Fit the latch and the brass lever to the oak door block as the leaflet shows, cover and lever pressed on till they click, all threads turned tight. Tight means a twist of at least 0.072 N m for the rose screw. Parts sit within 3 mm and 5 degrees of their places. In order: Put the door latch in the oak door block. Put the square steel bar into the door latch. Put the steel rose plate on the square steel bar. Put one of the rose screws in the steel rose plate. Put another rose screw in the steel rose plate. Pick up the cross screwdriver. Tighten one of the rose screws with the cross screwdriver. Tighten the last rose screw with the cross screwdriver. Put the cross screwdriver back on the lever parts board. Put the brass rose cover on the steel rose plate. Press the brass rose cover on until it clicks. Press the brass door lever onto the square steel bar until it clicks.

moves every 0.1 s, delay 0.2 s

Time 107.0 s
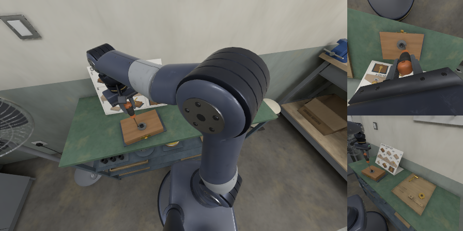C555 R451606331500600500436500423031e516530280

R501500501501443500500
R501500500500443500500
R500499500500443500500
R500499500501443500500
R500499500501447500500
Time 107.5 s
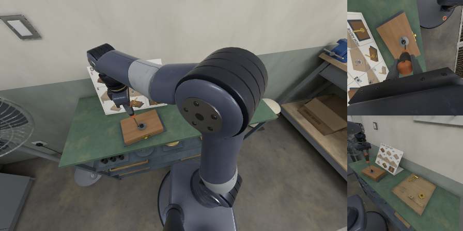C555 R451606332500600500537500407031e516530281

R501499500500468500500
R501499500500488500500
hold
hold
R501503499
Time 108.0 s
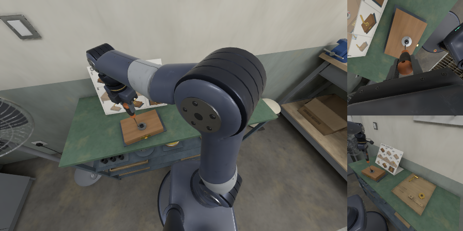C555 R451606332500600500590500455031e516530281

R501507499500504500500
R501505499500524500500
R502504499499545500500
R502504499499555500500
R502504499499558500500
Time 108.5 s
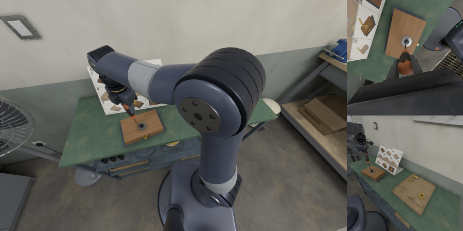C555 R451607332500600501582500442031e516530281

R501504499499558500500
R501504499499558500500
R501504498499557500500
R501504498500557500500
R501504498500558501500
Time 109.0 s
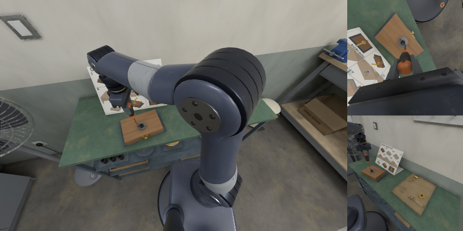C555 R451607332500600500489500401031e515530281

R501504499499557501500
R501504499499558501500
R500504499499558501500
R500504499499558501500
R500504499499558500500
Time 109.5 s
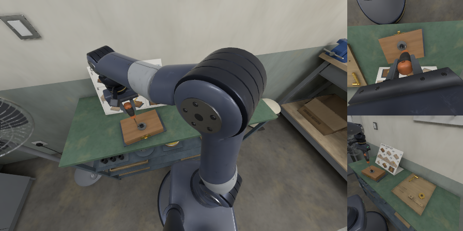C555 R451607331500600500407501463031e516530280

R500504499500558501500
R500504499500558501500
R500504500499558501500
R500504500499557501500
R500504500500557500500
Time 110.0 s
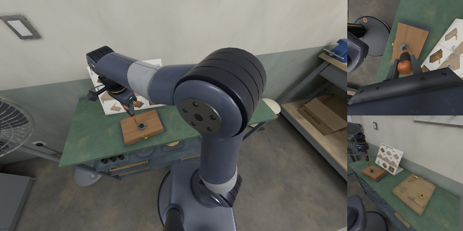C555 R451607331500600500424500565031e515530281

R500504500500558500500
R501504501500558501500
R501503501500553501500
R501499500500534500500
R501495500500508500500
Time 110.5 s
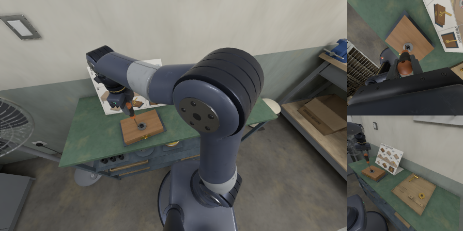C555 R450607331500600500521500598031e515530281

R501494499500478500500
R501497499500455500500
R501499499500446500500
R501499499500444500500
R501499499500444500500
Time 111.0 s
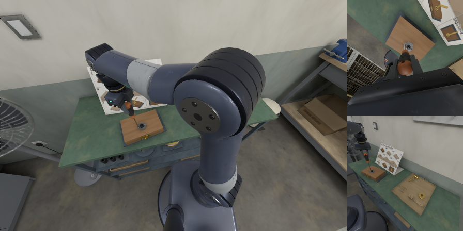C555 R450606331500600500515500599031e516530281

R502500499500443500500
R502500499500443500500
R502499499500444500500
R502499500500443500500
R502499500500442500500
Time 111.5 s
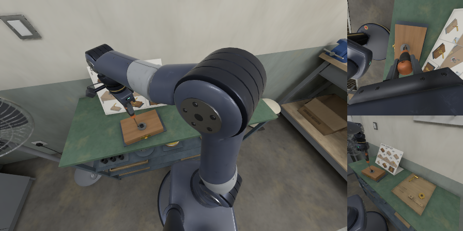C555 R451606331501600500421500561031e516530280

R501500500500443500500
R501500500500444500500
R502499500500444500500
R502499500500443500500
R501499501500443500500
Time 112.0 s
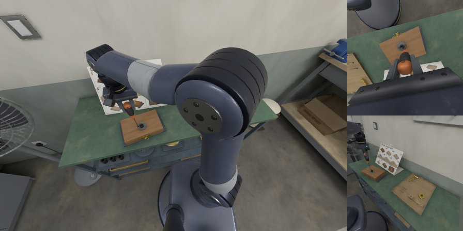C555 R451606331500600500409500459031e516530280

R501500501500444500500
R501500500500443500500
R501499500501443500500
R500499500501443500500
R500499500500443500500
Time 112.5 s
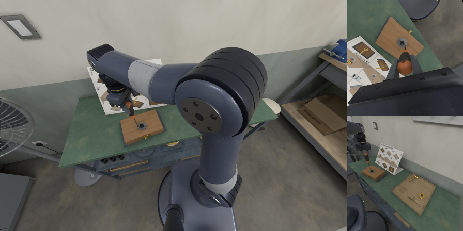C555 R451606331500600500494500400031e516530280

R501499500500444500500
R501499500500448500500
R501499500500467500500
hold
R501499500500498501500
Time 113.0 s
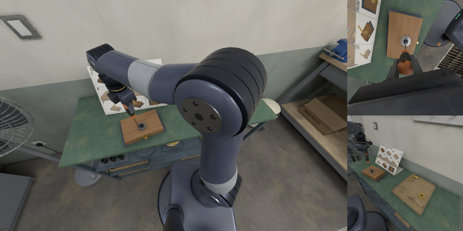C555 R451606331500600500584500446031e516530281

hold
hold
R501504500
R501507500500503500500
R501505500500520500500
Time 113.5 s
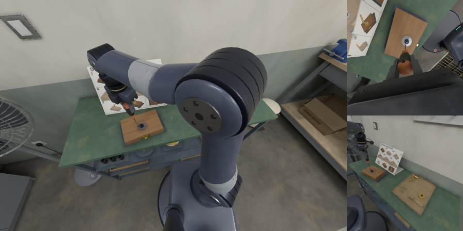C555 R451606332500600500589500455031e516530281

R501503499500537500500
R502503499500544500500
R502503499499546500500
R502503499499546500500
R501503499499545500500
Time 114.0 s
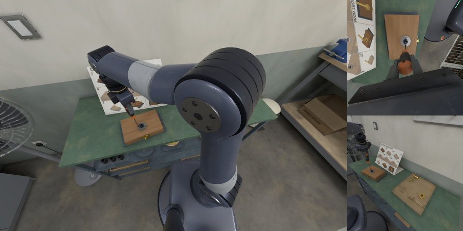C555 R451607332500600500560500420031e516530281

R501503499499540500500
R501503499499533500500
R501503498499529500500
R501503498499529500500
R501503498499529500500
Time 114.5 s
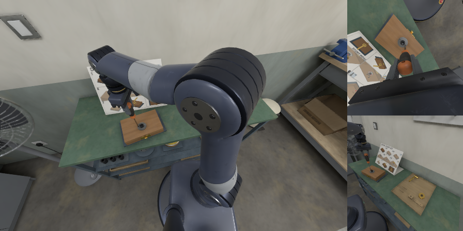C555 R451607332500600500488500401031e516530281

R501503499499529500500
R501503499499529500500
R501503499499529501500
R501503498499530501500
R501503498499529500500
